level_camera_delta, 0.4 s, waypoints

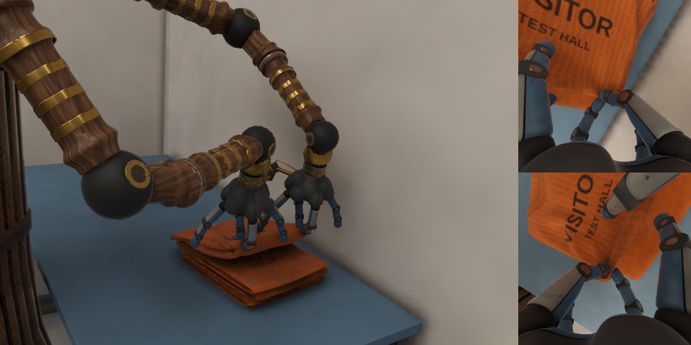R -6 545 1180, -8 96 27, 28 28 -92, 0, tips 0 1 176, 116 0 177, 7 20 174, -116 0 177. L 154 545 1298, -8 96 27, -28 -28 92, 0, tips 0 1 177, 116 0 177, -4 -17 175, -116 0 177. Base. Camera 1489, 2 30 96, 100 -7 0

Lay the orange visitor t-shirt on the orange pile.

R516526479498500500500t500523481i500500500m493469479r500500500 L515527480498500499500t500475480i500500500m504534475r500500500 B500500500
